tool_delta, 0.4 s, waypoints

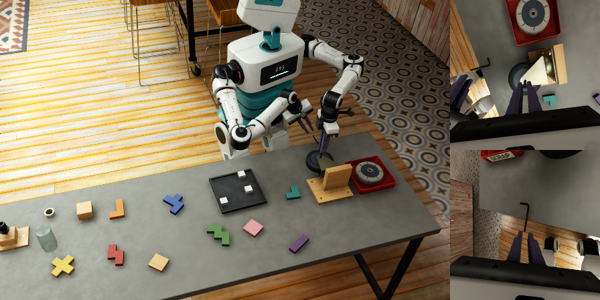R 398 1433 1597, 48 87 14, -83 50 -24, 15. L 413 1336 1369, 0 100 -1, 17 -1 -99, 12. Base. Camera 2342, 0 70 71, 100 0 0

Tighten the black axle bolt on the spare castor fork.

R500500500500500500500 L500500511500500500495 B500500500
